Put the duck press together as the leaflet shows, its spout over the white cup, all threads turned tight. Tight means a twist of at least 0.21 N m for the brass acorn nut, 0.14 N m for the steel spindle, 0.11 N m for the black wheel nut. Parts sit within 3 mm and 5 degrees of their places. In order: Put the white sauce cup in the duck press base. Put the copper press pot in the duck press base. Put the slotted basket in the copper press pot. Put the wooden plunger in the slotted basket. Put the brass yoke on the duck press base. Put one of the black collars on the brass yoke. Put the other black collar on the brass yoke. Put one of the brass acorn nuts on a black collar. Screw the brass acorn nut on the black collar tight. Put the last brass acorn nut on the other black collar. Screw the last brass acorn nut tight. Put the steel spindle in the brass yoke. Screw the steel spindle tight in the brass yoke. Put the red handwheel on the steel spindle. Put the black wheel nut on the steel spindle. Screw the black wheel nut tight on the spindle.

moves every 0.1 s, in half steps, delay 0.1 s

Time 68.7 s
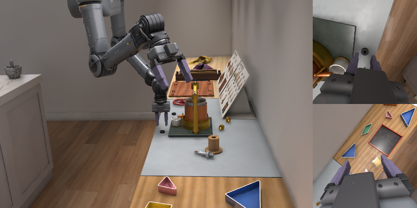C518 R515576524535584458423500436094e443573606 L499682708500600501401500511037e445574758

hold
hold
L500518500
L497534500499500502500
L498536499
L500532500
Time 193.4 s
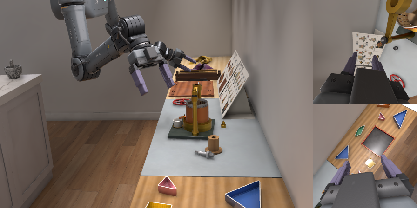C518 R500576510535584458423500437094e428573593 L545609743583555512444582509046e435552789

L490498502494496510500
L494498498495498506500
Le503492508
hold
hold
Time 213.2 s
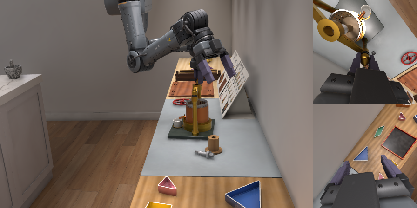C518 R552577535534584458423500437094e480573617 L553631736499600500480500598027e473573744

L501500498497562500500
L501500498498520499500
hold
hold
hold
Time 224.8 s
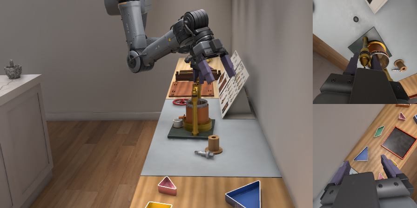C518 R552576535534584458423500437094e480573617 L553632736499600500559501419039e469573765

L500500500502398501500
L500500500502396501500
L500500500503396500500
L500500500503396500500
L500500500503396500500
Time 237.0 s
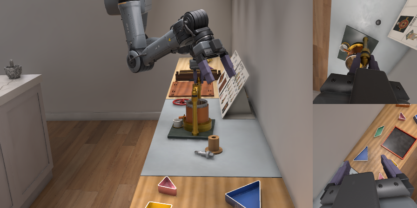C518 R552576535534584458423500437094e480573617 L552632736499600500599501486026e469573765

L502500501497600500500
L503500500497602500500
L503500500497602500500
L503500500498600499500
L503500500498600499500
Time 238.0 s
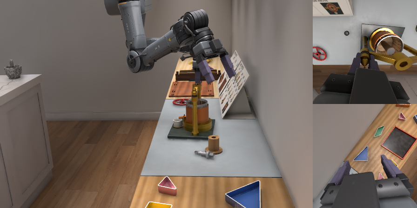C518 R552576535534584458423500437094e480573617 L552632736499600500452500412026e466573757

L504500498497600500500
L503500497497600500500
L503500497496600502500
L503500497496594502500
L501500498497558500500
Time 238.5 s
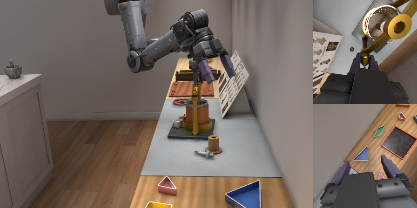C518 R552576535534584458423500437094e480573617 L552632736499600500401499488026e469573752

L501500498499520502500
hold
hold
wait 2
L501500498499510502500
L501500498499522502500
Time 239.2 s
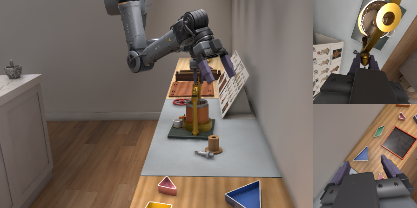C518 R552576535534584458423500437094e480573617 L552632736499600500400499497026e469573751

L501500498499526502500
L501500498499526502500
L501500498499526502500
L501500498499526502500
L501500498499526502500
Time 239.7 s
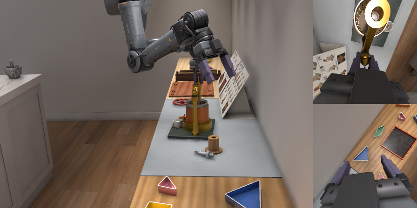C518 R552576535534584458423500437094e480573617 L552632736499600500403499522026e470574750

L501500498499524502500
L501500498499518502500
L501500498499514502500
L501500498499510502500
L501500498500510500500
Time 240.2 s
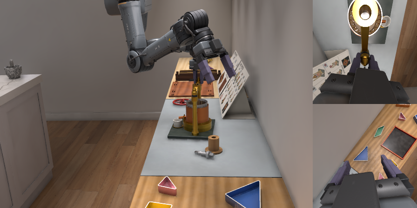C518 R552576535534584458423500437094e480573617 L553632736499600500408499539026e471574748

L501500498500510500500
L501500498500510500500
L501500498500510500500
L500500500500496500500
L500500500500494500500
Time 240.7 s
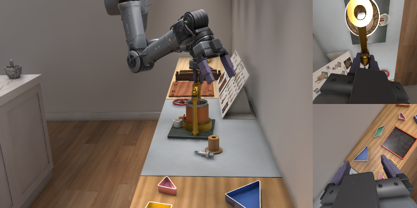C518 R552576535534584458423500437094e480573617 L553632736499600500411499545026e472574748

hold
hold
hold
L500500500500516500500
L500500500500534500500
L500500500500544500500
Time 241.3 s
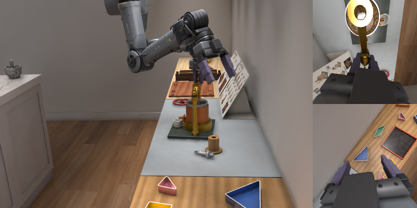C518 R552576535534584458423500437094e480573617 L553632736499600500413499550026e472574748

L500500500499544502500
L500500500499544502500
L500500500500546500500e503500497
L500500500500544500500
L500500500500542500512e503500497
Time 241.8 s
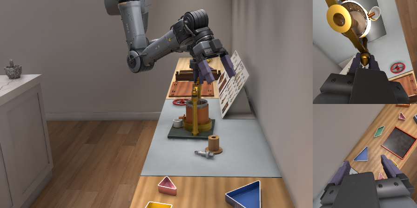C518 R552576535534584458423500437094e480573617 L553632736499600500440500580028e473574746

L500500500500538503500e500500500
L500500500500534503500
L500500500500530500500
L498500499500526500500
L500500500500518500500
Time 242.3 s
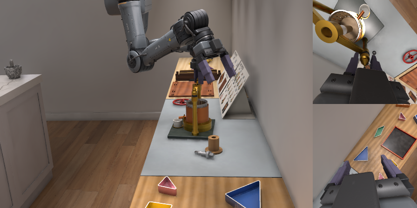C518 R552576535534584458423500437094e480573617 L553632736499600500467500594040e473574746

L500500500500512500500e496500505
L500500500500508500500
hold
hold
L500500500
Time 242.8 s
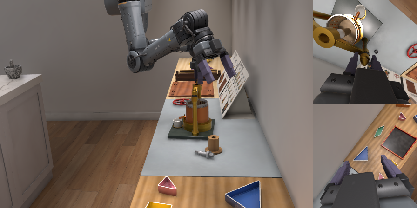C518 R552576535534584458423500437094e480573617 L553632736499600500477500597040e473574746

L499500502500492500500
L500500500500458500500
L500500500500424500500
L500500500503408500500
L500500500503404500500
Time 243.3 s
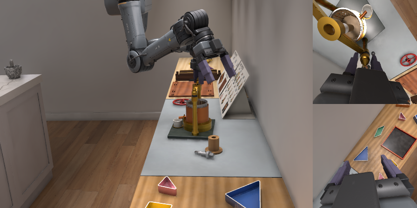C518 R552576535534584458423500437094e480573617 L553632736499600500441499581040e471574749

L500500500501404498500
L500500500500406500500
L500500500502406501500
L500500500503404500500
L499500502501404498500
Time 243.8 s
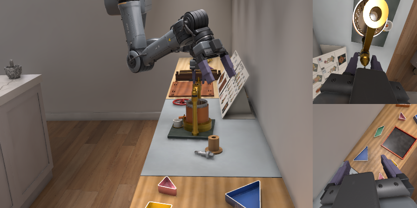C518 R552576535534584458423500437094e480573617 L553632736498600500400498502040e467573755

L499500502501404498500
L501500498502406501500
L503500500502406501500
L500500500501406498500
L497500500501412498500
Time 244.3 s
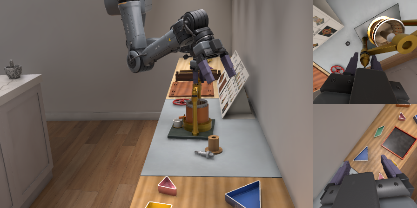C518 R552576535534584458423500437094e480573617 L553632736498600500431499428040e466573758

L500500500500446500500
L503500500500482500500
hold
hold
R500520516503500503460 L498478499
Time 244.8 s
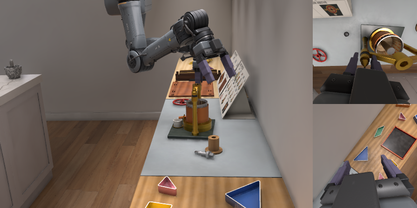C518 R552576535534584458423500437094e480573617 L553632736499600500467499406040e466573760

R500542534503498505460 L500454500500500500500
R498564551506496508460 L503440503501496498500
R498576561508496509460 L510434506502492494500
R499580565508496509466 L534434521502484486500
R498582567511496509500 L558438537503476479500
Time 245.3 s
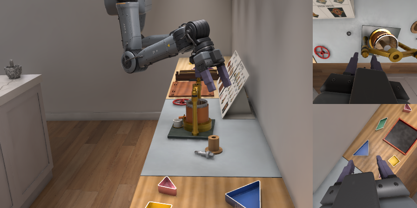C518 R552591547530588463424498435055e470574623 L555618737503600501471501404040e467573762

R498582567511498509500 L575444548502474476500
R501580567509496511500 L581450553502474476500
R498580567509496511500 L579450555500476476500
R500578568509496508500 L578446556500478476500
R498578570509496508500 L572442557498480477500
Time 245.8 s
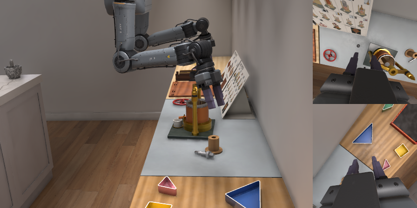C518 R552614565522593472426497432042e463575628 L575603751524597505496506400040e477574766

R498578570511496509500 L570436557498482477500
R500576568511496509500 L567432554500484479500
R500576571511496509500 L565434556498486480500
R501576572509496511500 L567438560498488480500
R500576571509496511500 L571446558500490482500
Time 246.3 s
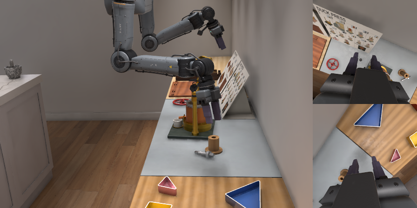C518 R552636585515597482429497429042e463575633 L594585767542590508513503401040e491575763

R500574571511496509500 L574458558500492484500
R503576574512496508500 L569470554499494486500
R503574571511496509500 L553484537499496489500
R500574571511496509500 L534494521501498493500
R501574569509496508500 L516498511
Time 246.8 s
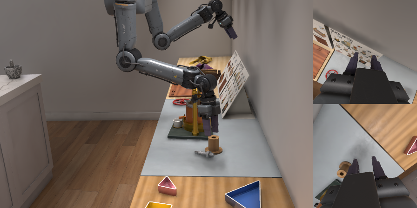C518 R552655603507599491432498427042e467575638 L611576779552585510519500402040e503573760

R501576572511496509500
R502570565511496509500
R500564558509498508500 L498502499
R500548543506498505500
R501530527504498501500
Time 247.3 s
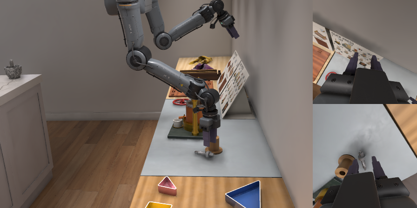C518 R552676622498600501435499424042e480574643 L613576781553584511519500402040e505573761

R499512510
R499502502502500501500
L500500500
hold
R500504500
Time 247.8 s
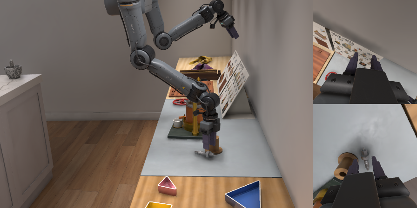C518 R552679625497600502435500424042e482574643 L613576781553584510519500402040e505573761

R500518500500502500500
R501532498
R500538500
R498536499
R498530499
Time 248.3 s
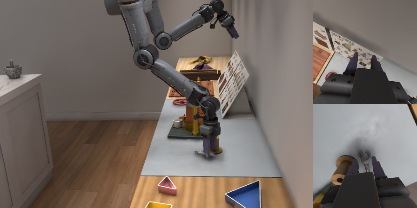C518 R552686625497600502434500425042e488573641 L613576781553584510519500402040e505573761

R500522500
R502510501
hold
R500500500
R500500500498500499460
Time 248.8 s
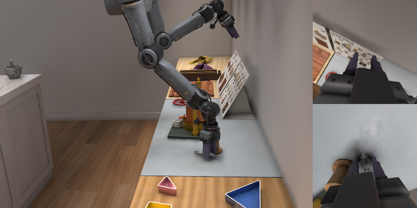C518 R552690625497600502434500424042e491572640 L613576781553584510519500402040e505573761

R500500500498500499460
R499500502500500500460
R500500500
R500500500500500500462
hold
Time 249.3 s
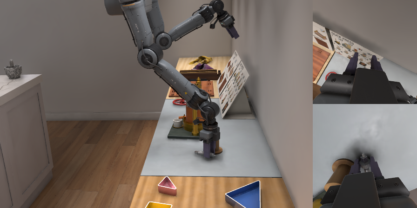C518 R552690625498600502434500424031e490572640 L613576781553584510519500402040e505573761

hold
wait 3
R501484498500496497500
R501468498500492494500
R500464500498484490500
R501466498495474485500
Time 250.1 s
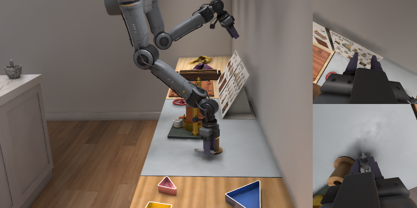C518 R552685624501600501438502422031e486573641 L613576781553584510519500402040e505573761

R498464499494472482500
R495462496494474479500
R491454492492478475500
R486446488491486471500
R486446483494502474500
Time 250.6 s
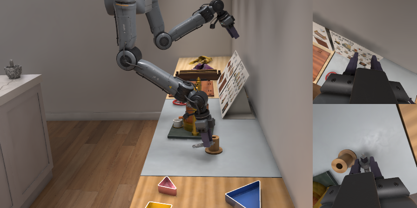C518 R550672623524597496459506409031e461574645 L613576781553584510519500402040e505573761

R490448475498514475500
R494460476501516480500
R493476484503516487500
R498486490502512494500
R501492496503506497500e493500496
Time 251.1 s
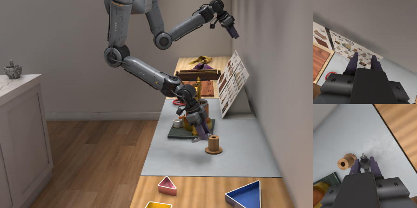C518 R548663618538592492450514415031e452571651 L613576781553584510519500402040e505573761

R501496498e494500492
R498498499
hold
hold
hold
Re495502485
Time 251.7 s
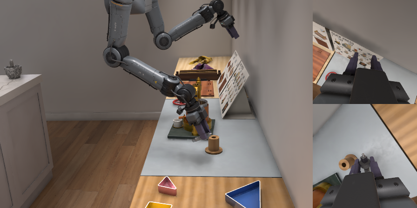C518 R548663618539592493449515415031e451571650 L613576781553584510519500402040e505573761

Re490502475
hold
hold
hold
B499500502
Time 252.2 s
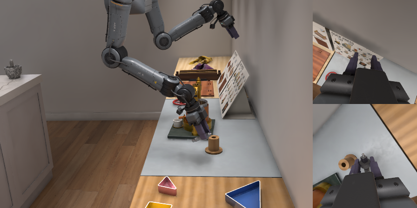C518 R548663618539592493449515415031e450572647 L613576781553584510519500402040e505573761

B494499508
B486498518
B478497529
B472496538
B465495546
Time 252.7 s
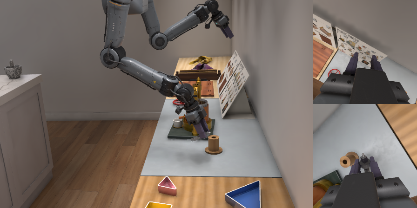C518 R546663623539592495455515412031e445572645 L600576790553584514525500403040e490573763

B459494555
B454493562
B450492567
B447491572
B445490576
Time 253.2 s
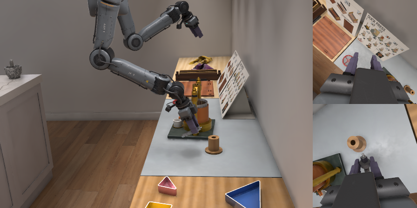C518 R536663641539592504476515404031e432572638 L550576815548584526547500412040e447573764

B443490578
B442490578
B442490577
B444490576
B446491573
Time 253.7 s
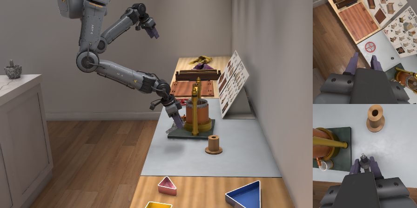C518 R517663659536592516505515401031e419572626 L479576830538584539571500429040e396573750

B450492569
B454492563
B459493556
B464495548
B470496540
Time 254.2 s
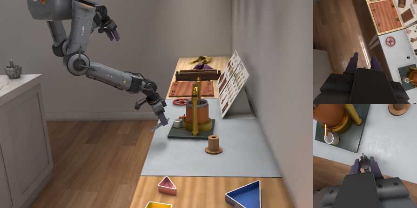C518 R499663669531592524529515406031e412572614 L420576826528584547586500449040e361573730

B477497531
B485498521
B492499511
hold
hold
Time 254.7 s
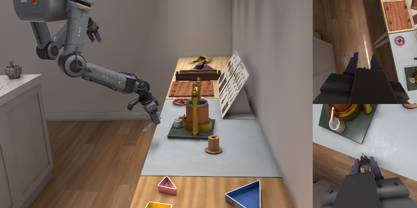C518 R492663672529592527538515409031e410572610 L399576821524584549590500457040e351573722

hold
hold
hold
R503472503505498494500
R509442508510494485500
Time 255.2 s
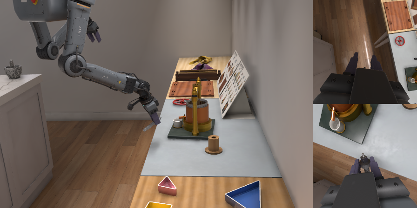C518 R492661672531591528538515409031e409571610 L400576821523584549590500456040e351573722

R520418514514492478500
R533404523516490472500
R548400533518490470500
R558406539518490470500
R566412546516492469500
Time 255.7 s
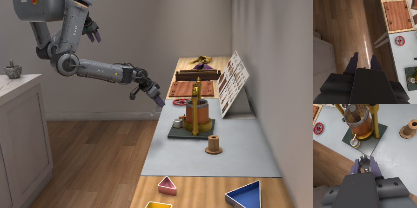C518 R501638678547578542549517415031e405569604 L400576821523584549590500456040e351573722

R567416547516492469500
R567418547516492469500
R569418546516492466500
R569422549516494466500
R575430551515494468500
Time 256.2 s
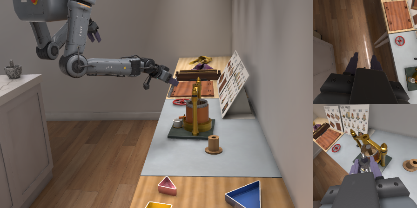C518 R521614693565550558561512421031e415572606 L400576821523584549590500456040e351573722

R581442556515494468500
R585456557515496468500
R582472557513498469500
R575484551511498472500
R553496537507498480500
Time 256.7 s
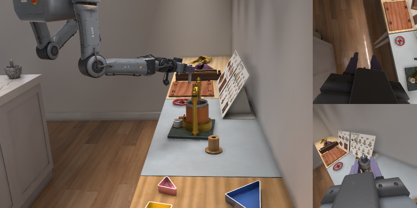C518 R544603708573522565566502425031e434575617 L400576821523584549590500457040e351573722

R530506520505500488500
R513508509502500494500
R505504504
hold
hold
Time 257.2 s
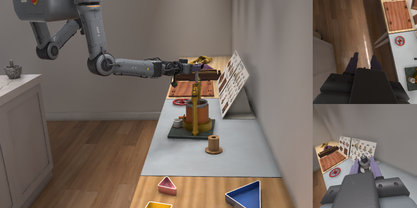C518 R548604711574516565566500425031e439575620 L400576821523584549590500456040e351573722

R500500500501504498500
R498500499501508498500
R497500500503510500500
R500500500502508501500
R502500501500504500500
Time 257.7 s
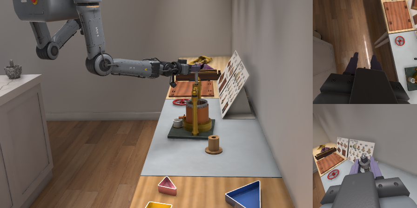C518 R548604711578515561562501421031e436575623 L399576821523584549590500457040e351573722

R501498498
hold
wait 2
R502500501
R502504501
R502506501
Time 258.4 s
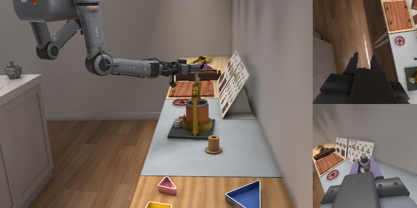C518 R548605711578515560561501421031e436575623 L400576821523584549590500456040e351573722

R501508498
R501510498
R500510500
R499508502
R500508500
